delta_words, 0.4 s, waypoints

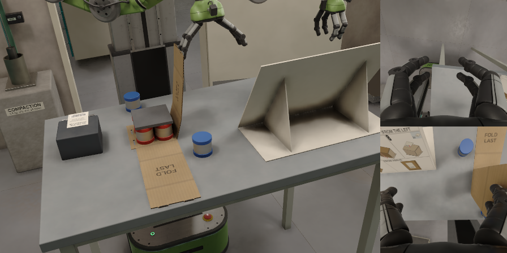R 36 396 1069, 10 98 -17, -96 5 -26, 126, tips 18 -93 134, 18 92 135, -18 93 134, -18 -93 134. L 499 496 1442, 0 100 0, 38 0 -92, 57, tips 19 36 146, 18 -36 146, -18 -37 146, -18 37 146. Base. Camera 635, -4 52 86, 100 8 0

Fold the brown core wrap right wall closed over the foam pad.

R left 93 down 4 near 24 tipleft 1i500501500m500500500r500500500 L right 0 tipaway 0 close 1t500500500i500500500m500499500r500501500 B500500500
